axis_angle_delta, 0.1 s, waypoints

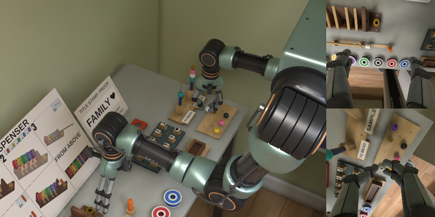R 412 -307 891, 0 0 -100, -92 -40 0, 9, tips 0 -13 145, 12 13 146, -12 12 146. L 486 175 971, 0 0 -100, 0 -100 0, 126, tips 0 75 145, 12 -74 147, -12 -74 147. Base. Camera 15 868 2127, 30 -63 -71, -89 -45 2

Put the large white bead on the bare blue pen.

right position: 2.7 0.5 6.2; rotation: 0.53 0.85 -0.05 0.2; gripper: 0.0; thumb: 0.0 0.9 -0.4; index: 0.0 -0.7 -0.3; middle: 0.0 -0.6 -0.2
left position: 0.1 0.0 0.0; rotation: -0.38 -0.93 -0.02 0.1
base: 0.0 0.0 0.0
